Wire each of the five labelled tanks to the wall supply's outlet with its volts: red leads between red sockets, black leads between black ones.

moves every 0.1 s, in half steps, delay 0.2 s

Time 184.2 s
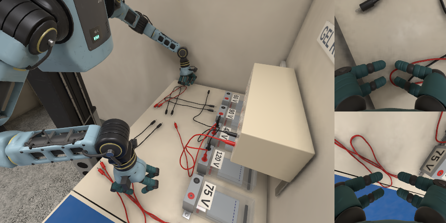C539 R479622312515599499599485499024t519480609i519520609m481520609r481480609e394566310 L535641493519596478427499432014t519515609i519485609m481485609r481515609e460550515

hold
hold
hold
L500504500t500495500i500505500m500504501r500496501
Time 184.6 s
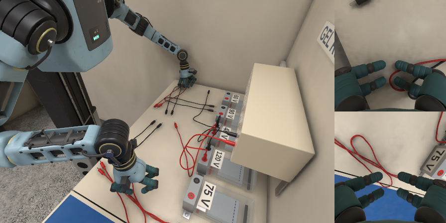C539 R478622311515599499599485499024t519480609i519520609m481520609r481480609e394566310 L535644493520596479427500432014t519515609i519485609m481485608r481515608e460551513

L500506500
Lt500495500i500505500m500504501r500496501
Lt500495500i500505500m500504501r500496501
Lt500495500i500505500m500504501r500496501
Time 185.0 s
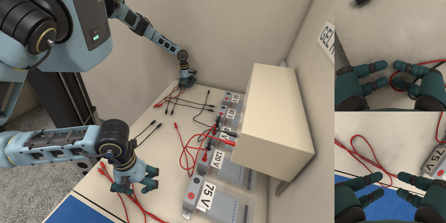C539 R478622311515599499599485499024t519480609i519520609m481520609r481480609e394566310 L535645492519596479427500432007t519511609i519488609m481488608r481512608e460552513

Lt500495500i500505500
Lt500496500i500505500m500503502r500497502
Lm500503502r500497502
Lt500498498i500503497m500501500r500499500
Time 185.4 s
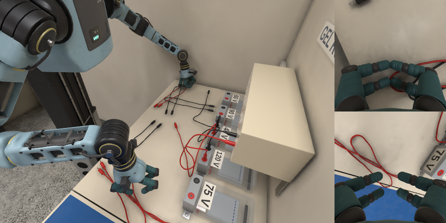C539 R479622311515599499599485499024t519480609i519520609m481520609r481480609e394566310 L535645492519596479427500432000t519506609i519493609m481493607r481507607e460552513

L497504500t500492493i500512490m500509493r500491493
Lt500486487i500520480m500517484r500483484
L497496500t500483483i500523472m500521476r500479476
L497454500498500499500t500484484i500523473m500521477r500479477
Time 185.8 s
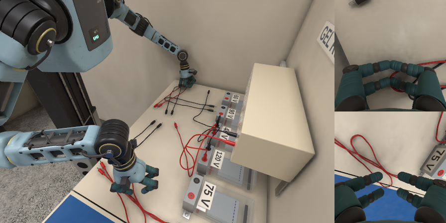C539 R479622311515599499599485499024t519480609i519520609m481520609r481480609e394566310 L535645492519596479427500432000t519505608i519494609m481494607r481506607e460552513

L497402498497498498500t500485485
L492346484494498498500i500522474
L481314469490498500500
L472298450489500502500
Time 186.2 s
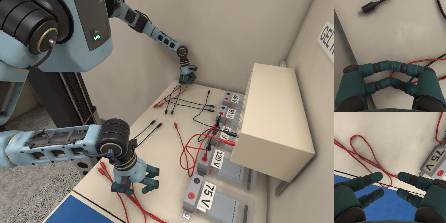C539 R479622312515599499599485499024t519480609i519520609m481520609r481480609e394566310 L535636492520595478427500432000t519504607i519495608m481495607r481505607e459548516

L467296441486500502500
L465316440483500503500
L469344448483500503500
L477380463482500504500
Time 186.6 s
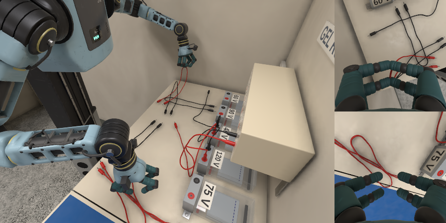C539 R479622312515599499599485499024t519480609i519520609m481520609r481480609e394566310 L532607486521594474428497431000t519504607i519495608m481495607r481505607e453529525

L487406481483500503500
L496428492483500503500
L498442499483500503500
L500454500483500503500
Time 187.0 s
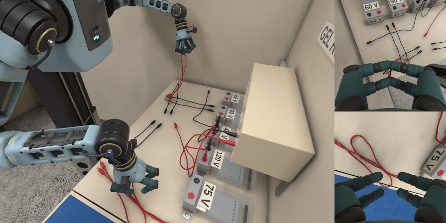C539 R479622311515599499599485499024t519480609i519520609m481520609r481480609e394566310 L528582479520591464428489431000t519504607i519495608m481495607r481505607e448516527

L497460500483500503500
L498464499483498500500
L498464499484498501500
L497464500484498501500
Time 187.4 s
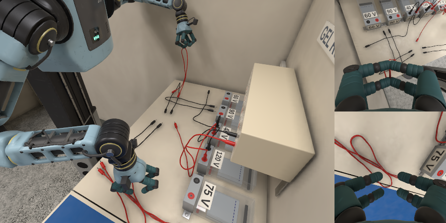C539 R479622312515599499599485499024t519480609i519520609m481520609r481480609e394566310 L528574478519588456428482433000t519504607i519495608m481495607r481505607e446512527

L497464500484500501500
L497462500486500499500
L498458499486498499500
L498444499487498501500
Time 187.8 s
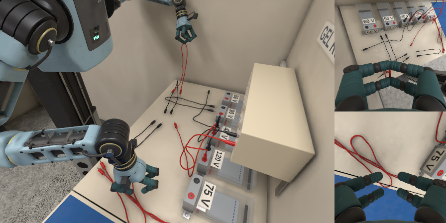C539 R479622312515599499599485499024t519480609i519520609m481520609r481480609e394566310 L528568478519583448429475434000t519504607i519495608m481495607r481505607e445509527

L496432495490498500500e490496500
L495424484494500501500e492500501
L489430467
L484452444
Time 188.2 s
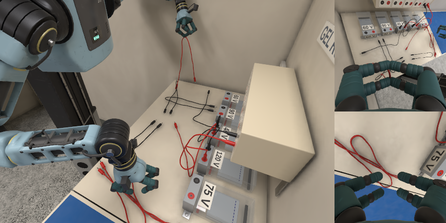C539 R479622312515599499599485499024t519480609i519520609m481520609r481480609e394566310 L528558478520579443430471435000t519504607i519495608m481495607r481505607e443507527

L478480422
L471498397502500501500
L467508376
L461510350502498501500
